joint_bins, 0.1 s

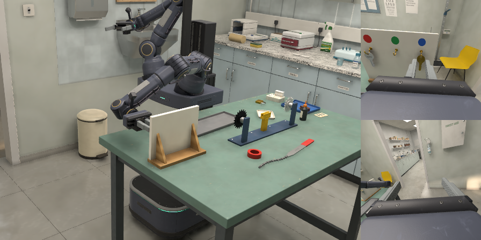R joints 57 -45 -22 145 67 81 67, 253 -283 361, 96 27 -7, 26 -96 -12, 110. L joints 23 72 23 57 47 -99 122, 621 514 118, 4 100 -4, 100 -4 -2, 22. Torso joints 540. Base. Camera 1532 1623 712, -65 -67 -36, -74 68 6

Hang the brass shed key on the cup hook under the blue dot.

128 128 128 128 128 128 128 255 127 128 128 129 128 126 128 51 128 128 128 128
